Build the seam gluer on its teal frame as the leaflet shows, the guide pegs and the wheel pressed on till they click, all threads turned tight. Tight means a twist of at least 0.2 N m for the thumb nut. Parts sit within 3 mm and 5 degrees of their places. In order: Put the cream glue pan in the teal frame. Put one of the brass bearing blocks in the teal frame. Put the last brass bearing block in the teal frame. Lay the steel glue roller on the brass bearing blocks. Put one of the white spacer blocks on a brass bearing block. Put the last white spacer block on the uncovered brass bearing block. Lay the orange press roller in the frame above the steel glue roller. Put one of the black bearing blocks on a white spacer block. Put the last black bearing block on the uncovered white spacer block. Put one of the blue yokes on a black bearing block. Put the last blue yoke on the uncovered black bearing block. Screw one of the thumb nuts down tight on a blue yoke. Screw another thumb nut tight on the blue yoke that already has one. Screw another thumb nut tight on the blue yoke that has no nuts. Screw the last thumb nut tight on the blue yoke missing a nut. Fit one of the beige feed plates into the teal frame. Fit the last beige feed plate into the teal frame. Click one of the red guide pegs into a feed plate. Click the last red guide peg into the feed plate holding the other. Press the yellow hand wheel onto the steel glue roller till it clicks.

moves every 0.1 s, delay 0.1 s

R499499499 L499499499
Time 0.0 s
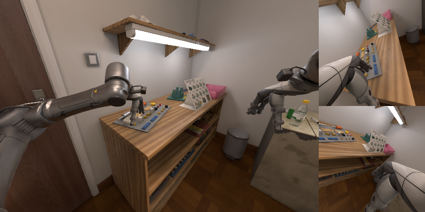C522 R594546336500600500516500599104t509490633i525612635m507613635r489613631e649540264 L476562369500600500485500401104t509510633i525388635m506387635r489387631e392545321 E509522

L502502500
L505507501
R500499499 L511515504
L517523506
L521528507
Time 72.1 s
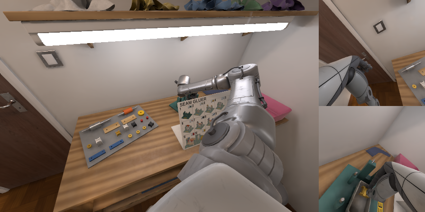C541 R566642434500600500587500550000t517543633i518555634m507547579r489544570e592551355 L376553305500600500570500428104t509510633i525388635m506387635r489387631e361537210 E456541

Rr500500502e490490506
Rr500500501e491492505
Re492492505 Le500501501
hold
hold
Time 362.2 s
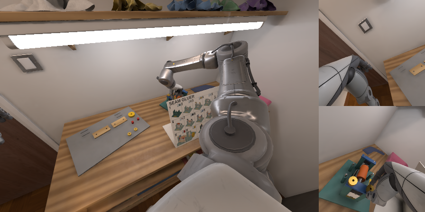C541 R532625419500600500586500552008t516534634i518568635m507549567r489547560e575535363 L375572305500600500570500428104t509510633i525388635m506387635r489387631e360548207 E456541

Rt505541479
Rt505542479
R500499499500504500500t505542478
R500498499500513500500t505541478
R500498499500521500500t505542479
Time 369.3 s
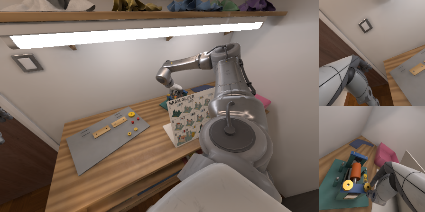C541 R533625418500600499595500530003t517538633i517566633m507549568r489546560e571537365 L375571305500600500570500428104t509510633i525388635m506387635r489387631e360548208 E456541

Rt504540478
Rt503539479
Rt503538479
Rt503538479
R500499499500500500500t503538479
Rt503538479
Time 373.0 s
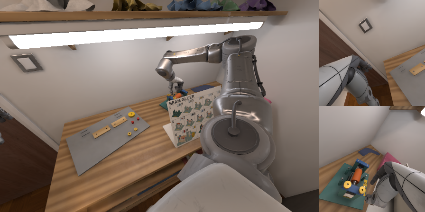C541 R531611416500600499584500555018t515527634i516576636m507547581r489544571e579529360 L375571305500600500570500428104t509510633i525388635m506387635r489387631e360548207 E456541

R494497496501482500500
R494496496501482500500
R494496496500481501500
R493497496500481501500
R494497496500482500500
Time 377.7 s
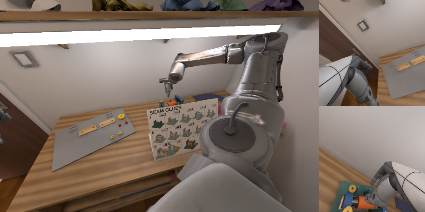C541 R518612413501600500482501598018t515528634i516576636m507547581r489544571e594526351 L375572305500600500570500429104t509510633i525388635m506387635r489387631e360548207 E456541

hold
hold
hold
hold
hold
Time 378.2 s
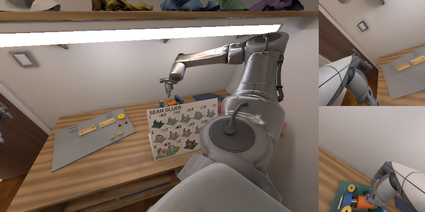C541 R518612413500600499482501598018t515528634i516576636m507547581r489544571e594526350 L375572305500600500570500428104t509510633i525388635m506387635r489387631e360548207 E456541

hold
E511502
E532508
E553513
E557514
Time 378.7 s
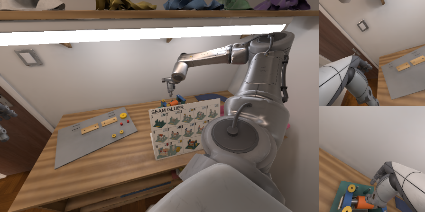C542 R530612412500600499489501599018t515528634i516576636m507547581r489544571e601526344 L380571313500600500565500424104t509510633i525388635m506387635r489387631e359548217 E460542

E542510
hold
hold
hold
hold
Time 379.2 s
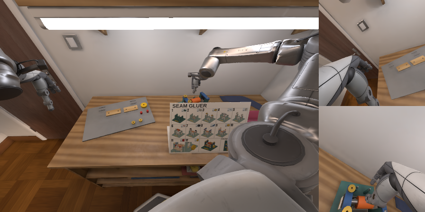C545 R562611405500600499507501600018t515528634i516576636m507547581r489544571e620525325 L398570334500600500551500414104t509510633i525388635m506387635r489387631e359547243 E470544

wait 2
R492499502500499500500t500498500i500502500
R483500506500497500500
R470502512500494500500t500498500
R460503517501492500500
R453503521501490500500
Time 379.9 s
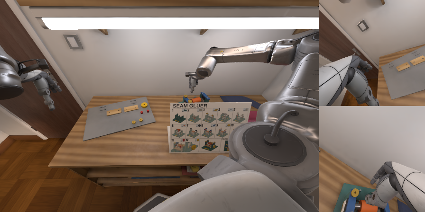C545 R554611409500600499501501600020t514526634i516578636m507547581r489544571e614528333 L398570335500600500551500414104t509510633i525388635m506387635r489387631e359547243 E470544

R450503522501490500500
R449503522501490501500
R449503521501489501500
R448504518501489500500e461513527
R447504515501489500500e461512524
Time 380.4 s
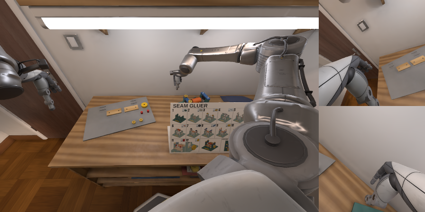C545 R528614421500600499482501598021t514526634i516578636m507547581r489544571e597535348 L398570334500600500551500414104t509510633i525388635m506387635r489387631e359547243 E470544

R445504508502488501500e461512522
R445504501502487501500
R446505491501486501500
R448504482501486501500
R452505472501487500500
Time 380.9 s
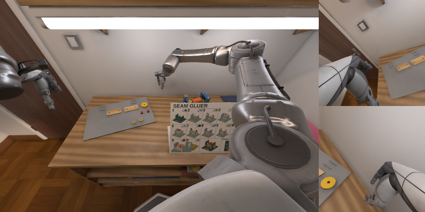C545 R500617422499600500460500592021t514526634i516578636m507547581r489544571e581540356 L398570334500600500551500414104t509510633i525388635m506387635r489387631e360547243 E470544

R457505464501488500500
R462504458501488501500
R467504454500489501500
R470504452500489500500
R471505450500489500500
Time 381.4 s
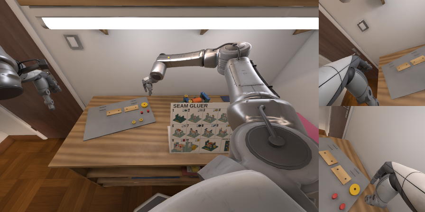C545 R479620403499600502441498581021t514526634i516578636m507547581r489544571e574541358 L398570334500600500551500414104t509510633i525388635m506387635r489387631e360547243 E470544

R472506450500490500500
R473509452500490500500
R475519455500491500500e478510505
R479529461500492501500
R485538471500494500500
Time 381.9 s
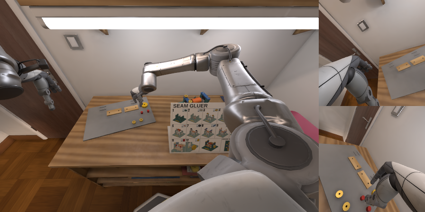C545 R467625381499600502429498570021t514526634i516578636m507547581r489544571e567544360 L398570334500600500551500414104t509510633i525388635m506387635r489387631e360547243 E470544

R491542481500496500500
R495535490
R499524496
R500511499
R501503499
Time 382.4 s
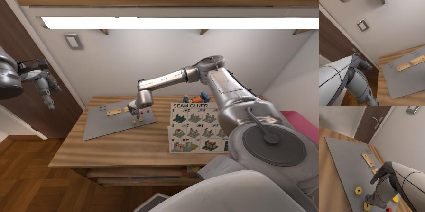C545 R462643372498600502425498566021t514526634i516578636m507547581r489544571e561555361 L398570334500600500551500414104t509510633i525388635m506387635r489387631e360547243 E470544

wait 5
R501499499
hold
hold
hold
R497504494
R493510489
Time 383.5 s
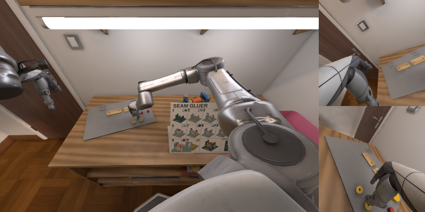C545 R461645371498600502425497566021t514526634i516578636m507547581r489544571e560556361 L398570334500600500551500414104t509510633i525388635m506387635r489387631e360547243 E470544

R492516488
R493518491
R497518495499500500500
R499514497
R501507499
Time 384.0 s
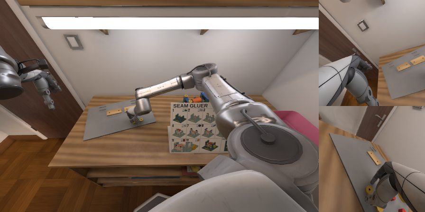C545 R459653368498600501425498566021t514526634i516578636m507547581r489544571e556562360 L398570334500600500551500414104t509510633i525388635m506387635r489387631e360547243 E470544

hold
R501500499
Rt500499500
Rt500502500i500497500
Rt501505500i500494500
Ri500493499
Rt501505500i501493500
